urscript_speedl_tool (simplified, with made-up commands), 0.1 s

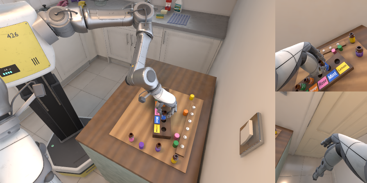R -189 373 80, 0 100 0, 64 0 -77, 104, tips 9 -10 133, 25 112 135, 7 113 135, -11 113 131. L 135 590 403, 1 100 0, -98 1 22, 15, tips 16 -33 134, 27 -64 136, 7 -64 135, -11 -46 60. Base. Camera 699, 0 73 68, 100 0 0

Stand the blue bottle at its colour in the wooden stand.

right: speedl(in_tool([0.000, 0.000, 0.000, 0.00, 0.00, 0.00]), a=5)
right: rq_move(0)
right: set_thumb([0.000, 0.000, 0.000])
right: set_index([0.000, 0.000, 0.000])
right: set_middle([0.000, 0.000, 0.000])
right: set_ring([0.000, 0.000, 0.000])
left: speedl(in_tool([0.002, -0.006, 0.012, 0.00, 0.00, 0.00]), a=5)
left: rq_move(255)
left: set_thumb([0.000, 0.000, -0.010])
left: set_index([0.000, 0.000, 0.000])
left: set_middle([0.000, 0.000, 0.000])
left: set_ring([0.000, 0.000, 0.000])
set_base([0.000, 0.000, 0.00])
